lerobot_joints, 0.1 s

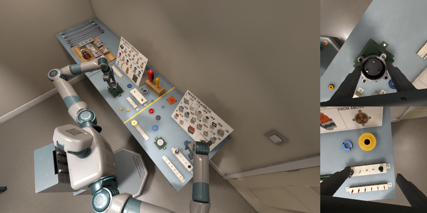R joints 101 43 -90 101 -80 96 -121, 602 -239 153, 0 0 -100, 0 -100 0, 128. L joints 75 111 -70 119 -83 92 -20, 296 628 106, 0 0 -100, 49 87 0, 72. Torso joints 641. Base. Camera 345 -317 1173, 20 45 -87, 91 -42 -1
{"right_j1.pos": 101.3, "right_j2.pos": 43.2, "right_j3.pos": -89.9, "right_j4.pos": 101.3, "right_j5.pos": -80.3, "right_j6.pos": 96.0, "right_j7.pos": -121.3, "right_grip.pos": 100, "left_j1.pos": 75.2, "left_j2.pos": 110.5, "left_j3.pos": -70.4, "left_j4.pos": 119.1, "left_j5.pos": -82.7, "left_j6.pos": 92.3, "left_j7.pos": -19.9, "left_grip.pos": 56, "t1.pos": 640.7, "forward.pos": 0.0, "left.pos": 0.0, "turn_left.pos": 0.0}

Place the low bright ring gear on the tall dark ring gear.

{"right_j1.pos": 101.3, "right_j2.pos": 43.1, "right_j3.pos": -89.9, "right_j4.pos": 101.2, "right_j5.pos": -80.3, "right_j6.pos": 96.0, "right_j7.pos": -121.3, "right_grip.pos": 100, "left_j1.pos": 75.2, "left_j2.pos": 110.5, "left_j3.pos": -70.5, "left_j4.pos": 119.0, "left_j5.pos": -82.8, "left_j6.pos": 92.2, "left_j7.pos": -20.0, "left_grip.pos": 48, "t1.pos": 640.7, "forward.pos": 0.0, "left.pos": 0.0, "turn_left.pos": 0.0}
